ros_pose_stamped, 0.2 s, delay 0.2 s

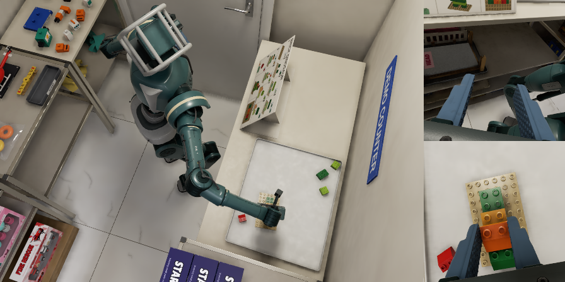R 192 -667 118, 24 32 -92, 80 -60 0, 31. L 220 249 144, 23 -85 -47, -97 -26 0, 46. Base. Camera -132 -940 1741, 14 37 -92, 89 -45 -5
right_pose: {position: {x: 0.1924, y: -0.6671, z: 0.1181}, orientation: {x: -0.876, y: -0.437, z: -0.182, w: 0.091}}
right_gripper: {position: 0.0305}
left_pose: {position: {x: 0.2202, y: 0.2490, z: 0.1436}, orientation: {x: 0.679, y: -0.521, z: 0.412, w: 0.312}}
left_gripper: {position: 0.0461}
base: {forward: 0.0000, left: 0.0000, turn_left: 0.000}

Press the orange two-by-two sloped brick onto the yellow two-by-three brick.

right_pose: {position: {x: 0.1925, y: -0.6669, z: 0.1075}, orientation: {x: -0.876, y: -0.437, z: -0.182, w: 0.090}}
right_gripper: {position: 0.0000}
